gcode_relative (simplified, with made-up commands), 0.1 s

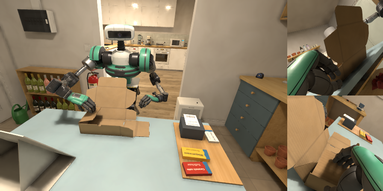R 518 -96 903, -21 16 -96, -4 98 17, 59, tips 15 10 124, 21 83 125, 4 84 125, -13 84 121, -28 86 109. L 325 211 851, 53 -62 -58, -38 44 -82, 7, tips 15 -35 124, 21 -57 126, 4 -57 125, -13 -57 122, -28 -59 109. Base. Camera 1177 303 1341, -90 -8 -43, -11 99 4

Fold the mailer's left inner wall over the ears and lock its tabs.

T1 G91 G1 X0.0 Y0.0 Z0.0 A0.0 B0.0 C0.0 S59.2
T2 G91 G1 X2.0 Y-24.6 Z-2.4 A-0.5 B-0.5 C0.5 S0.0
T2 M100 (thumb) 0.0 -1.3 0.0
T2 M100 (index) 0.0 1.1 0.1
T2 M100 (middle) 0.0 1.6 0.0
T2 M100 (ring) 0.0 1.6 0.0
T2 M100 (little) 0.4 1.6 0.0
